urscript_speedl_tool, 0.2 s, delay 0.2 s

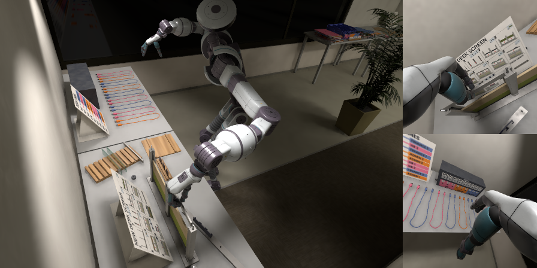R -348 799 2010, 0 100 0, -100 0 -5, 119, tips 21 -14 152, 30 130 154, 6 130 155. L -21 862 621, 7 100 -3, 90 -5 44, 2, tips 22 -46 153, 30 -69 154, 6 -69 154. Base. Camera 1150, 5 63 78, 100 -8 0

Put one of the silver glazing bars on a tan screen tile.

speedl(in_tool([0.000, 0.000, 0.000, 0.00, 0.00, 0.00]), a=5) # right
rq_move(0) # right
set_thumb([0.000, 0.000, 0.000]) # right
set_index([0.000, 0.000, 0.000]) # right
set_middle([0.000, 0.000, 0.000]) # right
speedl(in_tool([-0.005, 0.001, 0.017, -0.01, 0.05, 0.00]), a=5) # left
rq_move(255) # left
set_thumb([0.000, 0.000, 0.000]) # left
set_index([0.000, 0.000, 0.000]) # left
set_middle([-0.002, -0.006, 0.006]) # left
set_base([0.000, 0.000, 0.00])
